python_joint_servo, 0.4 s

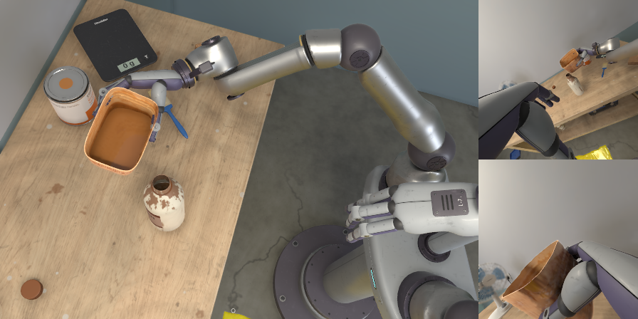R joints 6 40 81 -72 -35 106, 758 -188 1114, 36 88 -32, 92 -29 26, 98, tips 15 -4 137, 28 113 136, 6 109 138, -17 108 134. L joints -67 4 82 -39 91 53, 314 65 1296, 0 0 -100, -99 10 0, 106, tips 17 12 136, 28 -115 137, 5 -116 138, -18 -116 134. Camera 617 239 1901, -10 -41 -91, -99 3 10
right.servo_j([0.104, 0.700, 1.419, -1.258, -0.609, 1.858])
right.gripper.move(0.098)
right.move_thumb(0.015, -0.004, 0.137)
right.move_index(0.028, 0.113, 0.136)
right.move_middle(0.006, 0.109, 0.138)
right.move_ring(-0.017, 0.108, 0.134)
left.servo_j([-1.166, 0.077, 1.435, -0.689, 1.580, 0.924])
left.gripper.move(0.106)
left.move_thumb(0.017, 0.012, 0.136)
left.move_index(0.028, -0.115, 0.137)
left.move_middle(0.005, -0.116, 0.138)
left.move_ring(-0.018, -0.116, 0.134)

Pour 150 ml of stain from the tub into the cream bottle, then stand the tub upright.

right.servo_j([0.151, 0.709, 1.265, -1.635, -0.706, 2.035])
right.gripper.move(0.083)
right.move_thumb(0.019, 0.035, 0.139)
right.move_index(0.028, 0.095, 0.140)
right.move_middle(0.005, 0.086, 0.137)
right.move_ring(-0.018, 0.101, 0.135)
